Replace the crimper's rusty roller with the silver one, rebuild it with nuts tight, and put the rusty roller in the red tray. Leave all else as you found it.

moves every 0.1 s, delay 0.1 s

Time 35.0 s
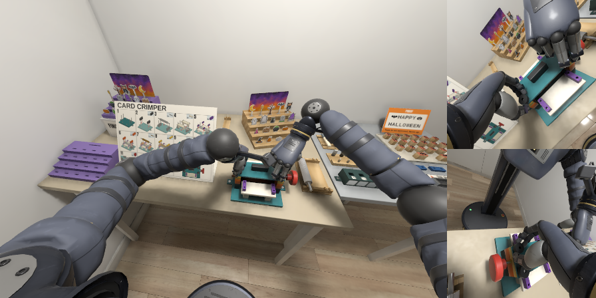C542 R550602330499600500427499432022t516528624i524565625m505565624r491540559l478540553e603572285 L513602335501600500462500408023t514473624i524435625m506433625r491459557l478460552e431588321

R500500499500545499500t499497500 L500500499500545501500t501504500i500495500r500501503l500500503
R501500499500555499500m500502500r500500501l500499501e536507464 L500500499500555500500r499501506
R501500499500555500500i499502500m500502500r500500502l500499503 L500499500500555499500t501501500l500499504
R501500500500554500500m501502501r500501504l500499504 L500499501499554499500l501500504
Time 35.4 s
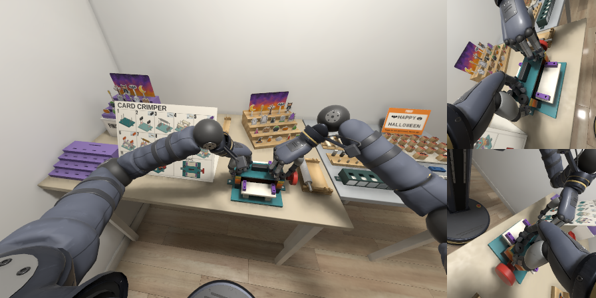C542 R550602331501600500400501498028t516525624i524568625m505568624r491539560l478539554e617574272 L513602335499600500410499457031t515476624i524430625m506430625r490460562l478460555e419586319

R500500500500553500500i500501500r500501504 L500499501499553499500r500500502l501501504
R500501499500551501500t499499500r499501503l500501503 L500499501500552499500r500500502
R500500499501550501500r500500502l501500502e510501484 L500499500500550499500r500500502
R499499499501549500500t500503500i500496500m500496500r500500503l501500502e496519496 L501499500500550499500t500496500i500503500m500504500r500499502l500500501
